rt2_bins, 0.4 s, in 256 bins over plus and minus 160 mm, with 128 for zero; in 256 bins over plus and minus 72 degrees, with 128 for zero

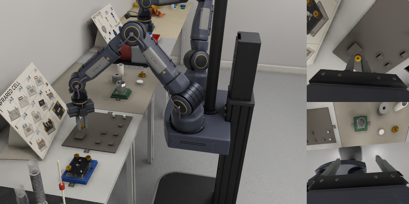R 329 -175 314, 0 0 -100, 0 -100 0, 110. L 522 234 62, 1 0 -100, -77 -63 0, 20. Base. Camera -25 1389 900, 17 -85 -50, -98 -20 1

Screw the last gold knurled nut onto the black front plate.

0 128 128 128 128 128 128 0 100 200 132 128 128 189 233 128 128 128
